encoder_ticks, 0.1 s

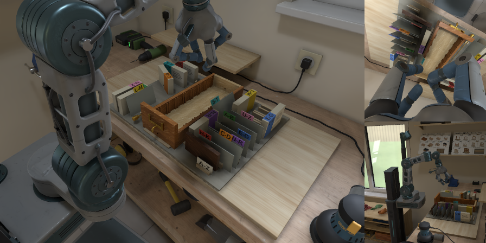R joints 91 -83 -2 84 -9 82 -57, 433 -197 293, 27 -1 -96, 50 86 13, 21, tips 0 -20 157, 21 0 124, 0 20 158, -21 0 124. Torso joints 576. Base. Camera -105 -494 604, 63 42 -65, 57 -82 2
3080,1101,2026,3004,1941,2981,1400,21,0,-20,157,21,0,124,0,20,158,-21,0,124,576,0,0,2048

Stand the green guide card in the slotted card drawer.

3090,1114,2041,3021,1925,2952,1472,21,0,-20,157,21,0,125,0,20,158,-21,0,125,576,0,0,2048
